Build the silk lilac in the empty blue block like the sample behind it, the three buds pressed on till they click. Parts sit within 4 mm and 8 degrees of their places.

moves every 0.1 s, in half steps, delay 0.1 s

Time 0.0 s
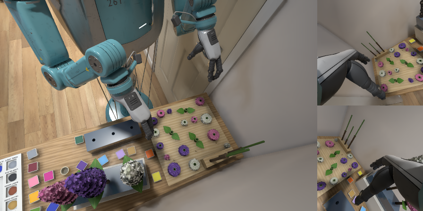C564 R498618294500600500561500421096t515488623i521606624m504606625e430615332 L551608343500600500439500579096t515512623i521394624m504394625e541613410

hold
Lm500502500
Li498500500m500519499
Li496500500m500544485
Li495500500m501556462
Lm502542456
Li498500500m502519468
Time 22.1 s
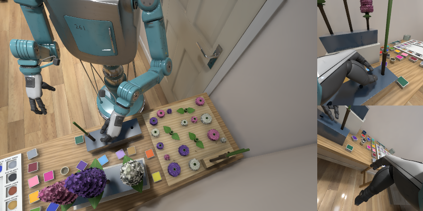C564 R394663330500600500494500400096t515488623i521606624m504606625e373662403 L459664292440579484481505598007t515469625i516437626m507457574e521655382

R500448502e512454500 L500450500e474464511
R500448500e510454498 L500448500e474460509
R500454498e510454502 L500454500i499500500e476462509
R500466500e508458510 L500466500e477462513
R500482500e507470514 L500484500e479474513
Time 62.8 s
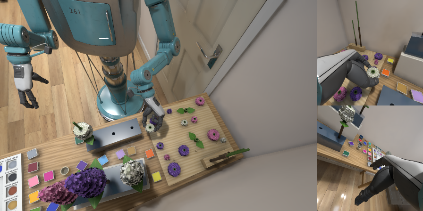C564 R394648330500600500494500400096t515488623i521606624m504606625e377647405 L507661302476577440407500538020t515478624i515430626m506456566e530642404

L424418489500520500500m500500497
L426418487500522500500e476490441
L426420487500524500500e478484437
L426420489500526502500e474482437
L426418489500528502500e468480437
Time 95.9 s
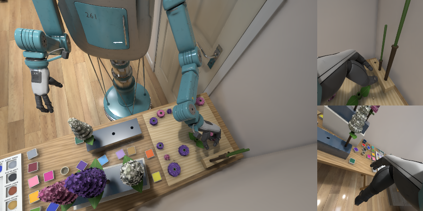C564 R410648326500600500492500400096t515488623i521606624m504606625e394647401 L575663282522577440406500465011t515472624i515435626m506457574e550630373

L514526449
L512520456
L509510468t500497500i500503500
L507504482t500495500i501505500
Li501506500
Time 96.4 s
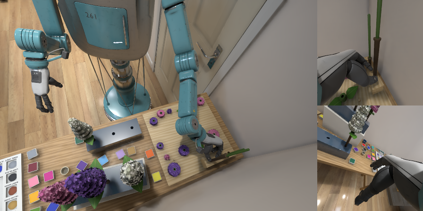C564 R410648326500600500492500400096t515488623i521606624m504606625e394647401 L578668271522577440406500465010t515471624i515436626m506457574e544625363

L500500498t500496500i501506500
Lt500496500i500506500
Lt500496500i500506500
Lt500498499i500503499
Lt501493497i502508496m500500498
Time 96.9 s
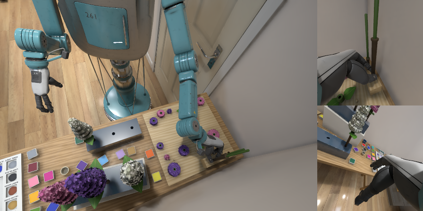C564 R410648326500600500492500400096t515488623i521606624m504606625e394647401 L579668271522577440406500465002t515466625i516442626m506457574e544625363

Lt501487495i502513494m500500497
Lt501484495i502515494m500500497
Lt501485495i502514495m500500497
Lm500500497
L500488500m500500497
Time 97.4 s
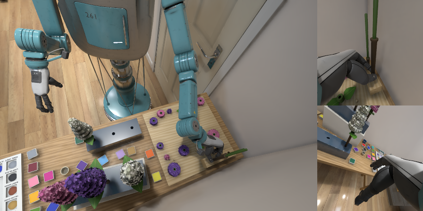C564 R410648326500600500492500400096t515488623i521606624m504606625e394647401 L579668271522577440406500465000t515465624i516444625m506456571e544625363

L500468500m500500497
L500448506
L497436514m500500497
L481436529500504498500e529506525
L456442548500510498500e534516543
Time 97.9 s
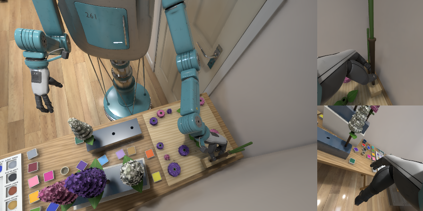C564 R410648326500600500492500400096t515488623i521606624m504606625e394647401 L578657273522577440406500465000t515465624i516444625m506456566e549626366

L432460553500522500500m500500497
L412480541500532502500
L403494526500538500500
L399500522502540500500
L401500522502540500500e507512526
